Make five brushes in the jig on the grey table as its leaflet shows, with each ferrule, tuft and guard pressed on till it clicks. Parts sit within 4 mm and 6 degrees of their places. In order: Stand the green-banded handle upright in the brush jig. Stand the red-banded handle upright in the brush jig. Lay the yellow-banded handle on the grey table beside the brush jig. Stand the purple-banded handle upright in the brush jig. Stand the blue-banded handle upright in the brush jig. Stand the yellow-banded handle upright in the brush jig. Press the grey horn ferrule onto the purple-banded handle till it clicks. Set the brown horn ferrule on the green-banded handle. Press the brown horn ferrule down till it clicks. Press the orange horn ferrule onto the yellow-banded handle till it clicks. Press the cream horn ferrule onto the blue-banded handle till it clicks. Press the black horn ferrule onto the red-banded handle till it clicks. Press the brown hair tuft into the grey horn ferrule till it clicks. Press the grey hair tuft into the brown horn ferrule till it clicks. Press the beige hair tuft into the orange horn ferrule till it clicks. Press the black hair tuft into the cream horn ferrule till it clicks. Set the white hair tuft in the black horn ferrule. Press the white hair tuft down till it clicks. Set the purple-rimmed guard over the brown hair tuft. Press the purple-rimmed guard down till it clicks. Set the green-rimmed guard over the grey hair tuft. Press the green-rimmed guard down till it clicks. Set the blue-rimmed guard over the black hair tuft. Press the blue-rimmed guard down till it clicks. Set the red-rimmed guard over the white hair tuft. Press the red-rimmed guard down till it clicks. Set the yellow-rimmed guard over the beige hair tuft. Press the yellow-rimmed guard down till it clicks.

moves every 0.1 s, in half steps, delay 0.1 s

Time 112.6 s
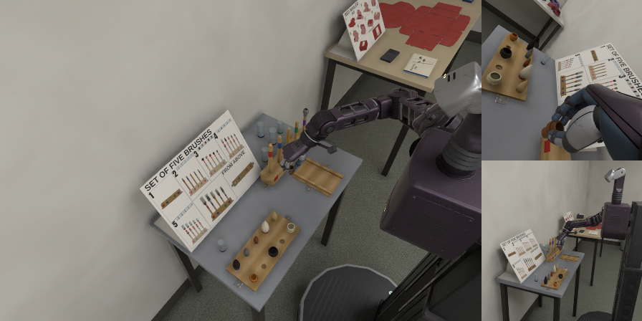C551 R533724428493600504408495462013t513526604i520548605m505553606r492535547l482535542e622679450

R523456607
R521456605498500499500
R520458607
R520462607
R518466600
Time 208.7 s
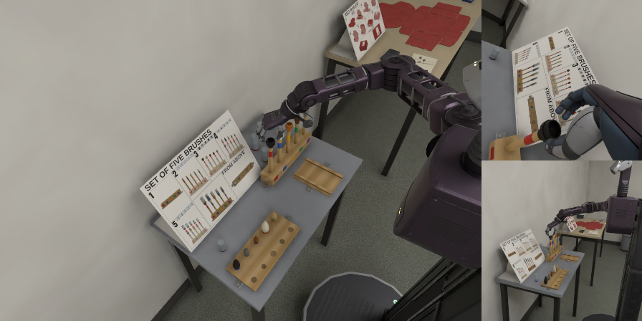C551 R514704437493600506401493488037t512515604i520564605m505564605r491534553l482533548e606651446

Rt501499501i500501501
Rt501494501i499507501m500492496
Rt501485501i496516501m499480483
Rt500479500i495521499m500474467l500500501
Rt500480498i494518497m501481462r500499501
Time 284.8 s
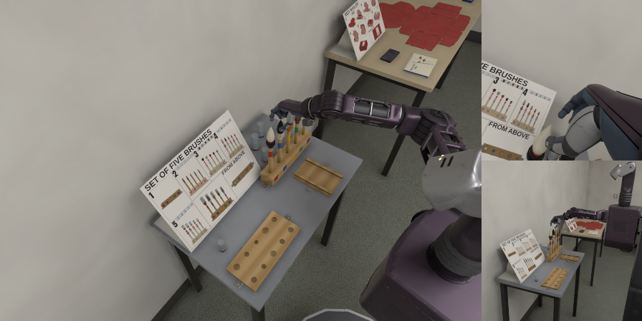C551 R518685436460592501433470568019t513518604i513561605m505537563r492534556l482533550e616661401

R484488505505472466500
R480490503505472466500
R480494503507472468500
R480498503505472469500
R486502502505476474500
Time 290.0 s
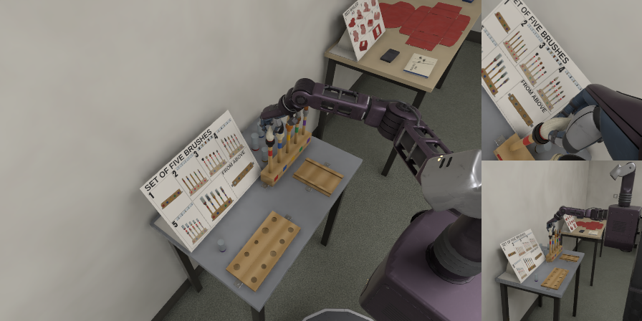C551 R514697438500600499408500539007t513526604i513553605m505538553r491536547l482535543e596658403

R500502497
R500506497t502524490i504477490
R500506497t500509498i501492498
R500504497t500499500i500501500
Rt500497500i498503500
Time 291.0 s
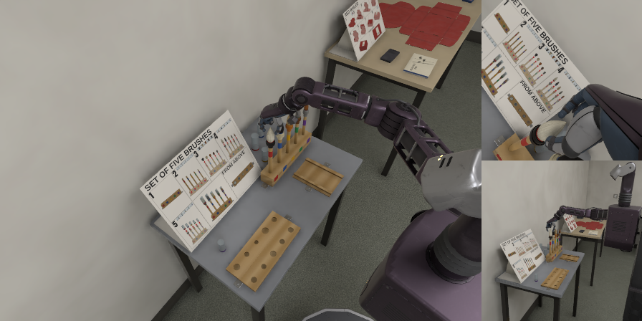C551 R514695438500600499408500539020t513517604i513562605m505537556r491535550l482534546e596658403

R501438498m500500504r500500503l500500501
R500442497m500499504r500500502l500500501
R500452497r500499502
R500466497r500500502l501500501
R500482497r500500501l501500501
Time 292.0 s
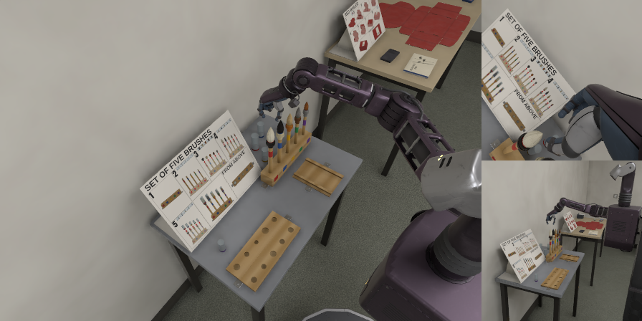C551 R514681438500600499408500539020t513517604i513562605m506536562r492534555l482533549e595651404

B501493507
B503485515
B504477523
B506468531
B507461539
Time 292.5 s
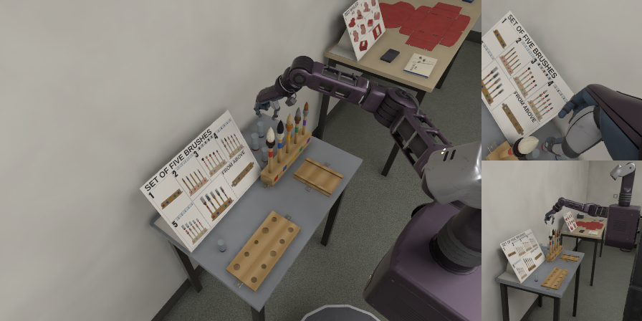C551 R510681440500600499406500534020t513517604i513562605m506536562r492534556l482533549e594651409

R501498498 B509454546
B510449551
B512445555
B513441559
B514438562
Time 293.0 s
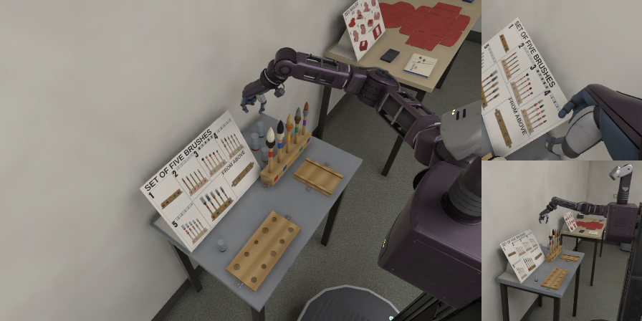C551 R499680447500600499401500517020t513517604i513562605m506536562r492534556l482533549e587651430

B513437563
B513439562
B513439562
B513443558
B511446554
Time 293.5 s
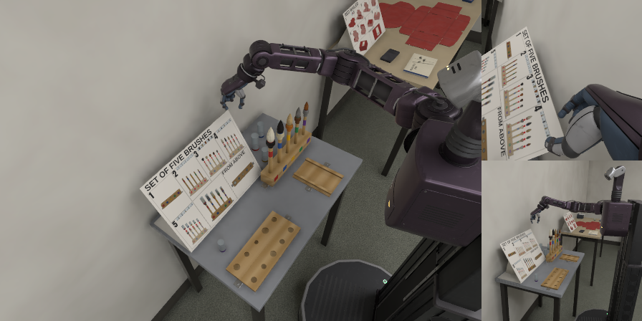C551 R481680453501600499400500493020t513517604i513562605m506536562r492534556l482533549e568651459

B510450550
B509456544
B508463537
B505471529
B503479522
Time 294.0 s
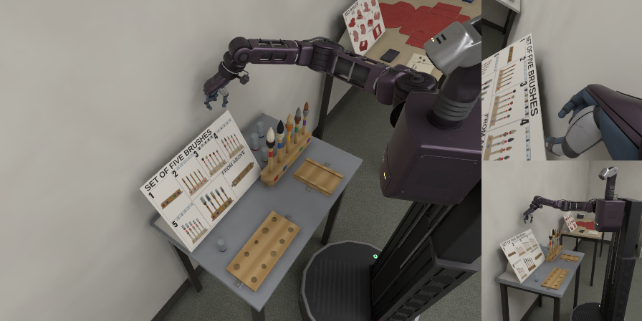C551 R470681455501600499402501479020t513517604i513562605m506536562r492534556l482533549e557651472

B502487513
hold
hold
hold
hold
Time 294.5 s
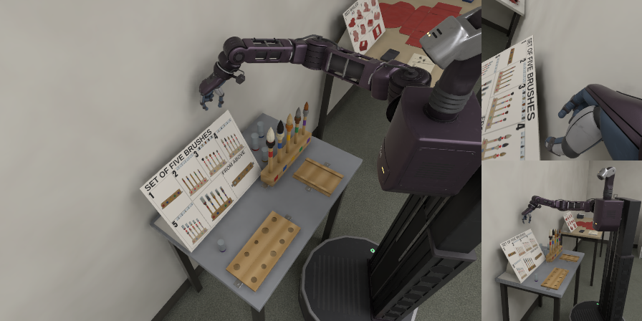C551 R467680454501600499403500476020t513517604i513562605m506536562r492534556l482533549e552651476

hold
R502500487
R502504467
R503520442500502500500
R504536428
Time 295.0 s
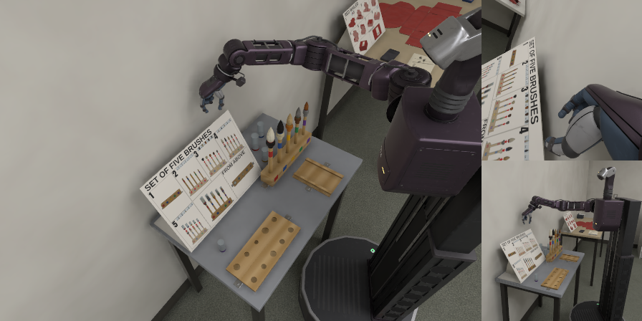C551 R467682449501600499403501476020t513517604i513562605m506536562r492534556l482533549e552652475

R503552415500504500500
R503562405502504501500
R503566402502504501500
R504566401
R504568401500504500500
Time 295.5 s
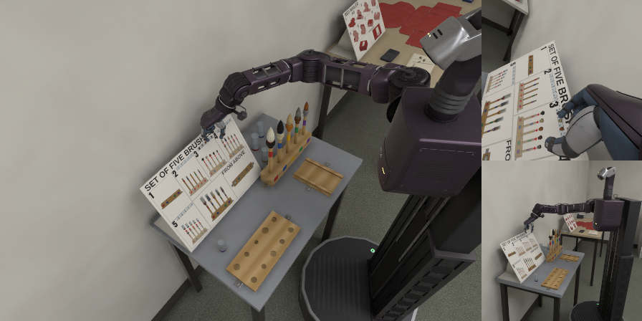C551 R468697426501600500402501479020t513517604i513562605m506536562r492534556l482533549e547661468

R504568401e473536453
R503570402499504502500e474538448
R503568402499504502500e474538444
R504568404500504500500
R504568404502504501500
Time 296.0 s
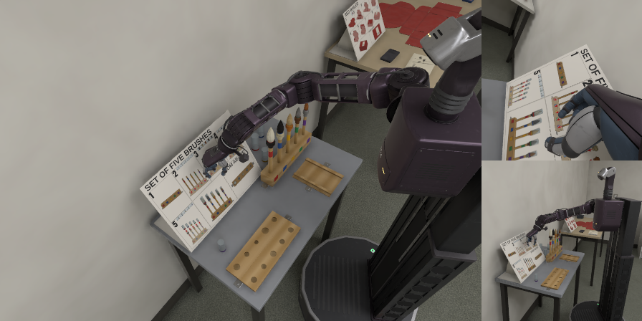C551 R468713404501600499402500482020t513517604i513562605m505536562r492534556l482533549e541669457

R504570404
R501570404500504503500
R503572405
R503570408500504500500
R503568415500504500500
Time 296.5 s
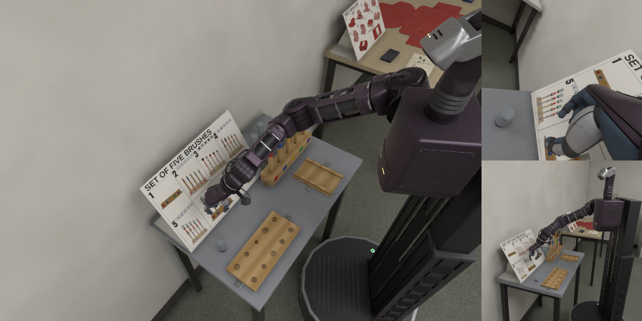C551 R469732381500600500401500485020t513517604i513562605m505536562r492534556l482533549e537679438

R504562428
R504550451500502503500
R503538470e503508460
R501520488
R501506496500500500500
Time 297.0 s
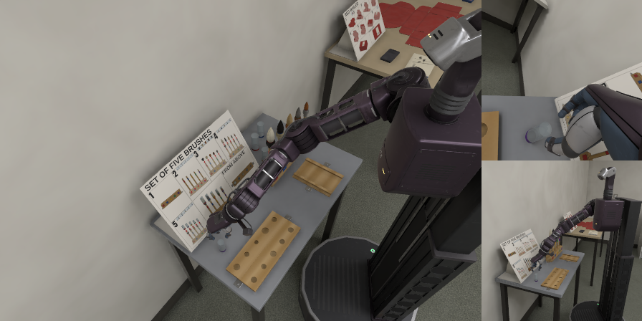C551 R469745367500600500401500487020t513517604i513562605m505536562r492534556l482533549e537685419

hold
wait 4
R502500501
hold
hold
hold
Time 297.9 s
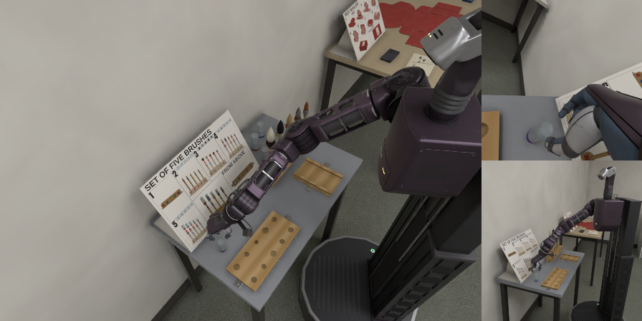C551 R469745368500600500401500487020t513517604i513562605m506536562r492534556l482533549e537685419

R502518494e498500489
R502536491e499500477
R500540493e501502476
R501532496
R501518498
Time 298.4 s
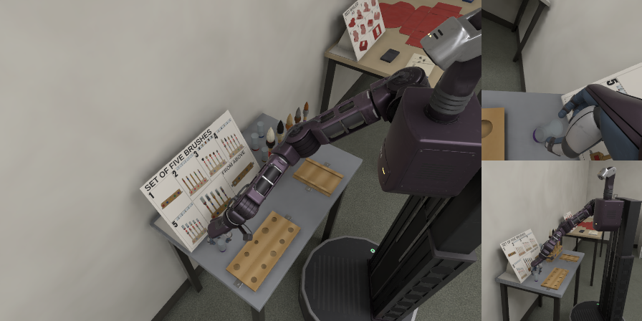C551 R469751367500600500401500487020t513517604i513562605m505536562r492534556l482533549e537685416

hold
hold
Rt500505500i500496500
hold
R501500498i500496500
Rt500504500i500495500
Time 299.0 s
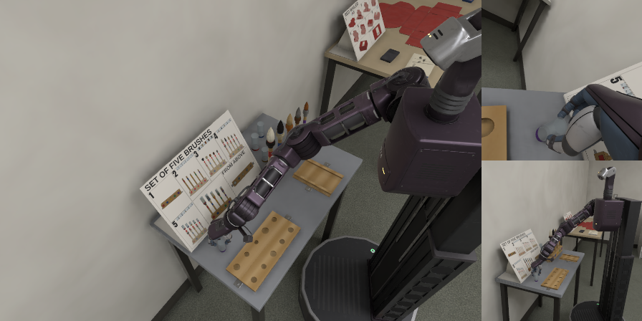C551 R469753367500600500401500487015t513520604i513559605m506536562r492534556l482533549e538686414

Rt500503500
Rt500503500i500495500
Rt500499500i500499500
Rt500504499i500495499r500500499
Rt500510497i501491497m500500498r500500497l501500498
Rt501513496i502488496m500500497
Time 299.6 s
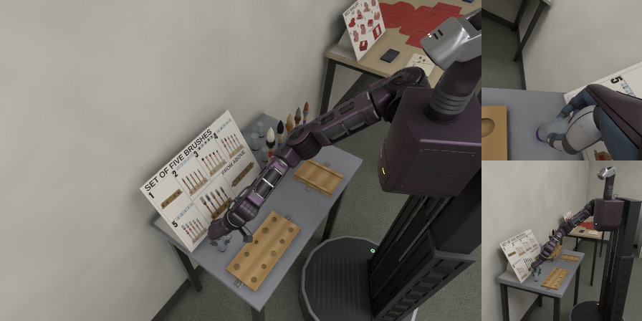C551 R469753366500600500401500487011t513522604i513555605m506536562r492534555l482533549e538686414

R501498498t501512497
R503484500t502512497i502488497m500500497r500500498l500500498
R503468502t501512497m500500497r500500498
R512452514r500500498l500500498
R525440526i501488496m500500497r500500498l500500498
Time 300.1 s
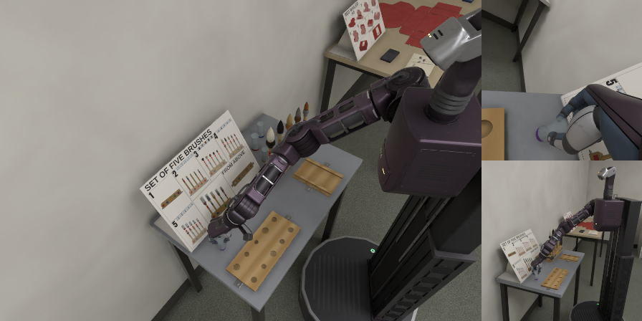C551 R469749367500600500401500487009t513524604i513554605m506537557r492534551l482533546e537685416

R538428546
R549420559m500500497r500500498l500501498
R553420566494502498500e513472607
R551426565486502495500e520470604
R547434565477504491500m500501499r500501499l500501499
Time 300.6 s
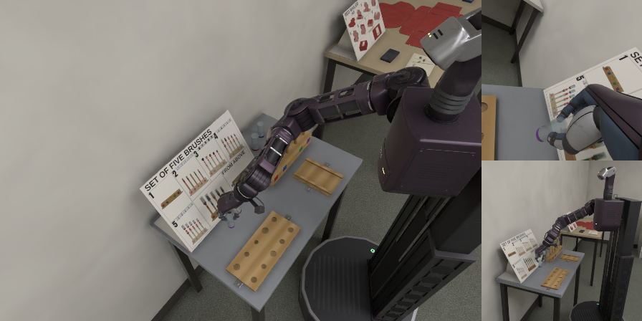C551 R480729381500600495401500488009t513524604i513554605m506537554r492533549l482534544e540680444

R545438563467504488500
R546438566461504486500
R550434574460502487500
R553430579464502488500r500501499
R556430582468500489500
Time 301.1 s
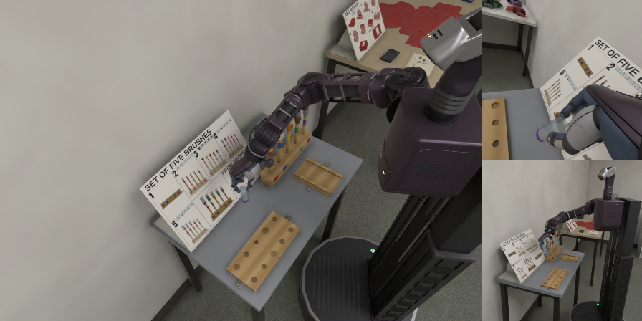C551 R491715397508595469401506490010t513524604i513554605m506537553r492534548l482535543e550676464

R559430581476498492500e583448586
R559432581482496494500
R560432584490494497500
R560432584497492500500
R560434584505490504500
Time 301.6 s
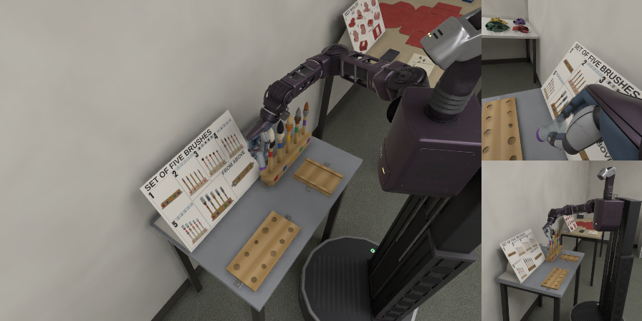C551 R506698417514588454401508487010t513524604i513554605m506537553r492535547l482535543e571664484

R560436584511488506500
R560438584518484509500
R561442585526482512500
R559446581529482514500
R556452576534482515500
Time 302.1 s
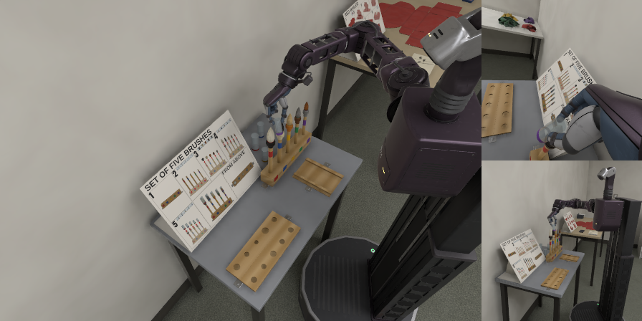C551 R522682441510595472403503474010t513524604i513554605m506537553r492535547l482535543e597648494

R550460570535482516500
R547468565536484515500
R549474569527488510500
R554476578520492507500
R561484590509496504500
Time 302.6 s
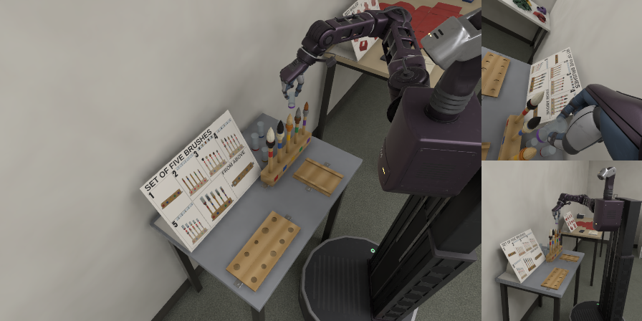C551 R533674458501600497407500464010t513524604i513554605m506537553r492535547l482535543e613640493

R563496594e589472471
R560520594e573484472
R554544585
R538568563
R525582541
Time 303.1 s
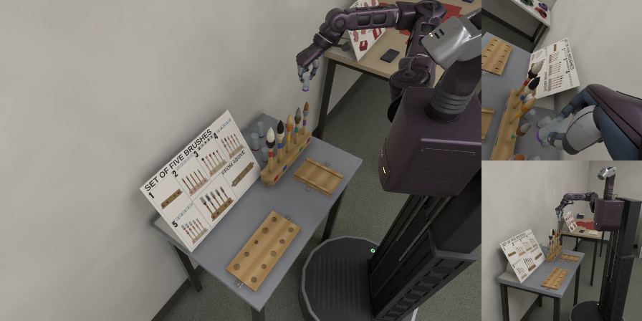C551 R548679481499600499407499463010t513524604i513554605m506537553r492535547l482535543e634634487

R513574520
R507556508
R502538501
R498524499
R497512498
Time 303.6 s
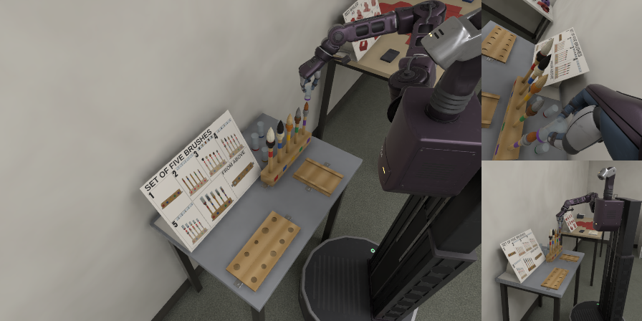C551 R551694486500600499407500463010t513524604i513554605m506537553r492535547l482535543e635634486

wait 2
R500498497
hold
R498500496497498500500
R496500495494498501500
R496508495493500502500
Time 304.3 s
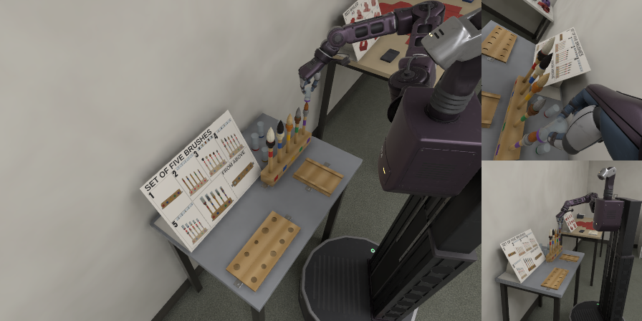C551 R551695485499600498407499462010t513524604i513554605m506537553r492535547l482535543e634635487

R499518494
R500530497
R500536497
R498538499
R498534499
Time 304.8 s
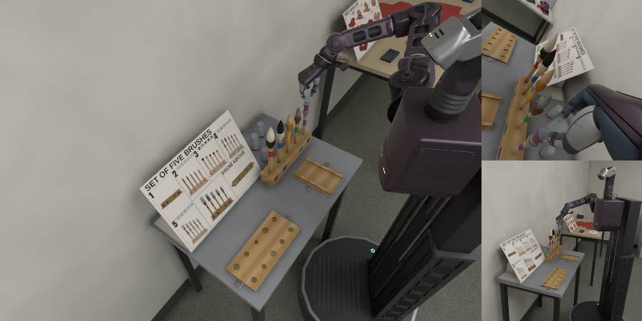C551 R551702485499600496407497463010t513524604i513554605m506537553r492535547l482535543e633636487

R498526499
R500518497500500497500
R500512497
R498510499
R498506499t501506499i501494499
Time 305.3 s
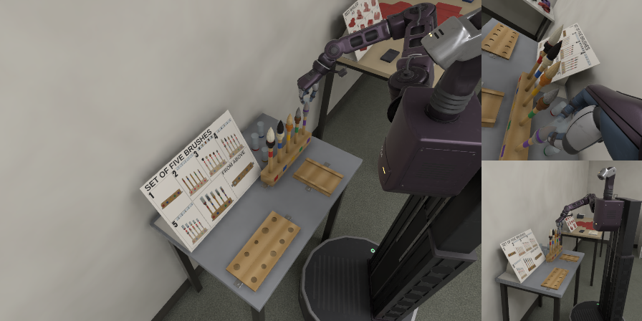C551 R551707485500600495407498463010t513524604i513554605m506537553r492535547l482535543e631637488

R497504498t500499500i500499500
Rt500498500i500502500
Rt500496500i500504500
R500494497503500500500
R500482497507500500500
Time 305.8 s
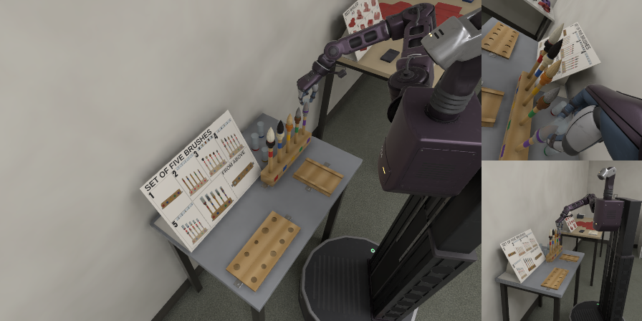C551 R550707485500600496407498463015t513520604i513557605m506537553r492535547l482535543e631637488

R500472497508500499500i500502500m500499504r500499503l501498502
R500472497506500499500m500500505l500499502
R500480497m500500506r500499506l500498505
Ri500501500m500500505l500499504
Rm499500504l500500502
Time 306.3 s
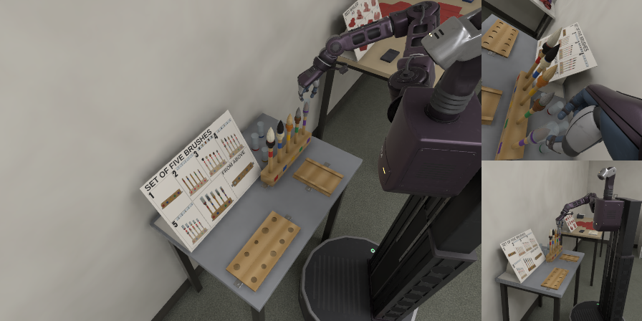C551 R551702485500600500407500463017t513519604i513559605m506537558r492534552l482533546e632635488

Rr500500502l500500501
Rt500511500i501489500m500500502r500500502l501500502
Rt500504499i500495499m500500501
Rt500503500i500495500
Rt500504500i500495500l500500501
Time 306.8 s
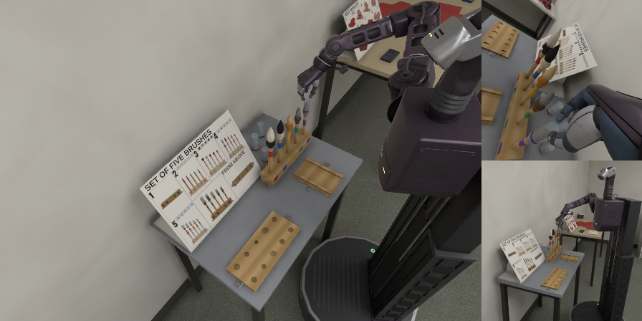C551 R551702485500600500407500463009t513524604i513554605m505537562r492534555l482533550e632635487

Rt500502500i500496500
Rt500503500i500496500
Ri500497499
Rt500505499i501494498m500500499r500500499l500500499
Rt500503500i500499500m500500501r499500500l501500500
Rt500502499i500497499m500499500l500500499
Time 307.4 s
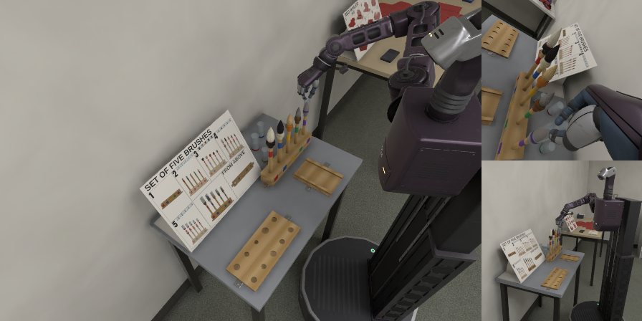C551 R551702485500600500407500463000t513529604i514546604m505537562r492534555l482533550e632635487

Rt501506498i501494498m500500498r500500498l500500499
Rt500500501i500499500m500500499r501500500l500500501
Rt500504499i500497499r500500499l500500499
Rt501507498i501495498m500500498r500500498l500500498
Rt499498501i499505502m500500501r500500501l500500501
Ri499506502l500500501
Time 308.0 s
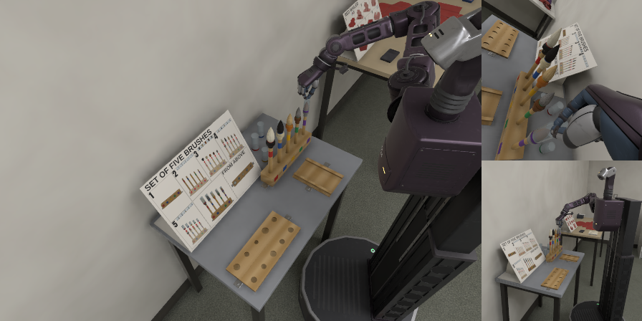C551 R551702485500600500407500463000t513534603i514543604m505537560r492534553l482533548e632635487

R498504499t499496501r500500502
R498516499m500500501
R500524497
R500526497
R498528499t501499501
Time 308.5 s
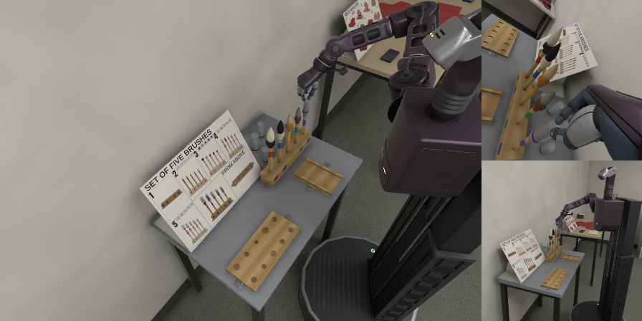C551 R550703485499600500407499463000t512531603i513550606m505537562r492534555l482533550e632635488

R499528502
R499522502t501498502
R499510502t501497502i500498499
R497500500i500497499
R498494499t501496502
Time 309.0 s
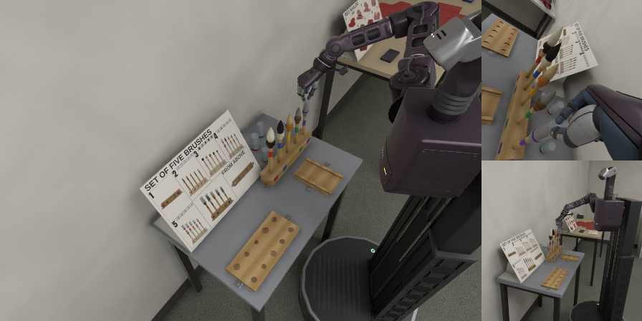C551 R550703485500600500407500463000t512530605i513549605m505537562r492534555l482533550e632635488

R500492497t501484501i499511500
Rt501483500
Rt500490499i499511500
Rt499498499i500505500
hold
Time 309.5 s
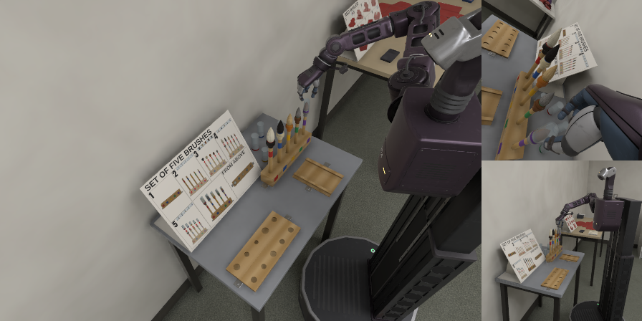C551 R550702485500600500407500463020t513516605i512560605m505537562r492534555l482533550e632635488

hold
hold
hold
hold
hold
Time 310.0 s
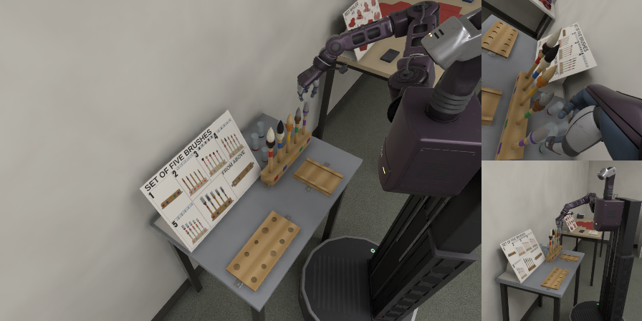C551 R550702485500600500407500463019t513517605i513560605m505537562r492534555l482533550e632635488

R500504497
R500512497
R500518497
R498518499
R498512499t500507500i500495500
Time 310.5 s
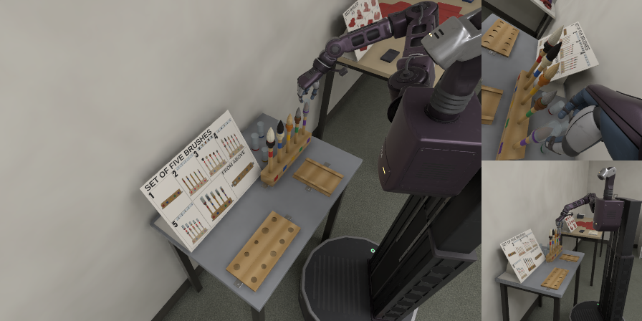C551 R551705485500600500407500463019t513517605i513560605m505537562r492534555l482533550e632635488

R500508497
Rt500507500i500495500
Rt500506500i500495500
Rt500502499i500498499
Rt501506498i501494498m500500499
R497498498t501511497i502489497m500500497r500500498l501500498
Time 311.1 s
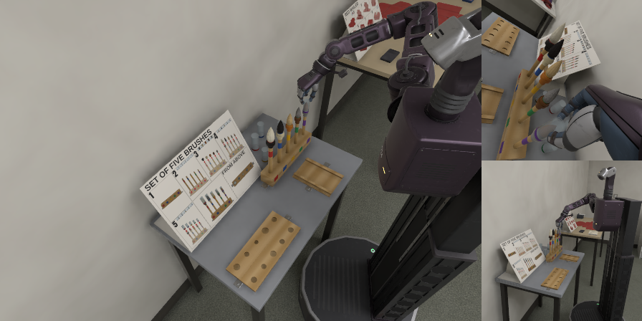C551 R551706485500600500407500463010t512524605i513556605m505537562r492534555l482533550e631635488

R497492498t501513496i502487497
R498490499m500500497r500500497
R500492497t501513496i501488496m500500497l501500498
Rr500500498
Rm500500497r500500498l500500498
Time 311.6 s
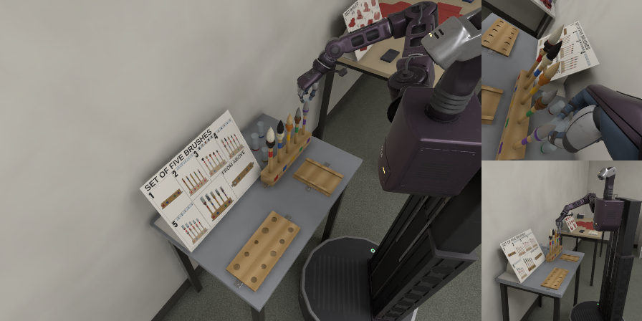C551 R550705485500600500407500463009t513525604i513555605m505537557r492534552l483533547e631635488

hold
Rm500500497r500500498l500500498
hold
Rm500500498r500500498l500501498
R498500496
hold
Rm500501499r500501499l500501499
hold
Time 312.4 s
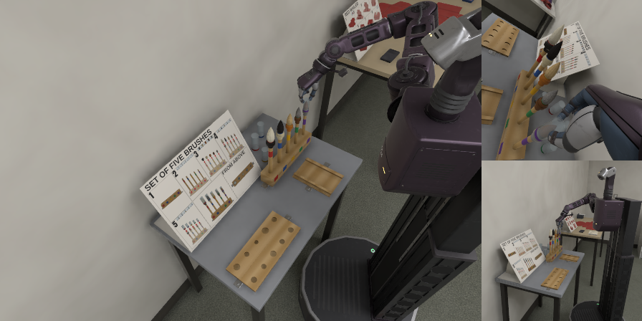C551 R550705485500600500407500463009t513525604i513555605m505538553r492534548l482535543e631635488

hold
R497504498
R497506498t501509498i502491498r500501499
R498506499t500503499i500497499r500501500
R500504497t500499500i500501500r500499500
R500502497t500497500i500503500r500499501
R500498497t500499500i500501500
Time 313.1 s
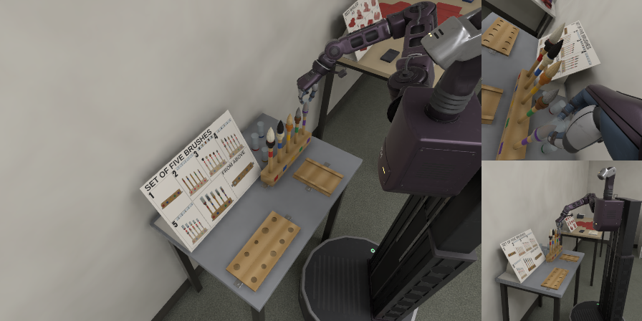C551 R550706485500600500407500463011t512524604i512556605m505538553r492535548l482535543e631636488

R498486499t500498500i500502500
R497474500t500494500i500504500m500499502r500500501l500500501
R495474506i500505500m500499506r500500503l501498502
R490484517t500495500m500498506r500499503l500499504
R479508532m500499506r499500505l500499503
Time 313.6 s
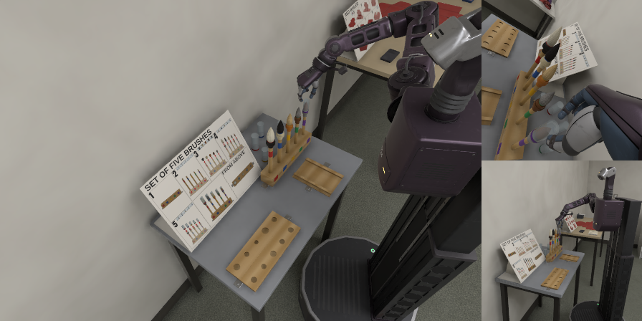C551 R550702486500600500407500463019t512518604i513561605m505536556r492534550l482534545e631635488

R471530543m500500504
R461556549m500501503l500500501
R454572548m500501502r500500502l500500501
R451584543l500500501
R449590535l500500501
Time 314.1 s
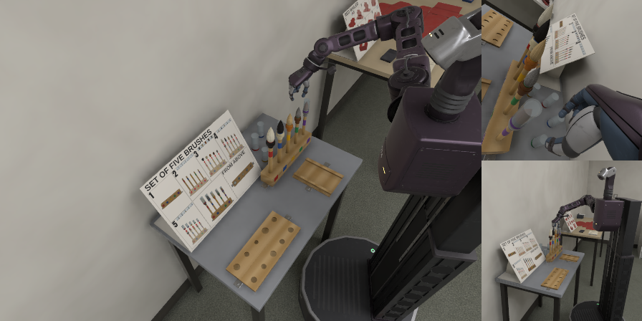C551 R543711496500600499407500463021t512516604i513563605m505536562r491534554l482533547e621641492

R452592524l500500501
R454594515l501500501
R462588507l501500501
R469578502502500501500
R481558499l500500501
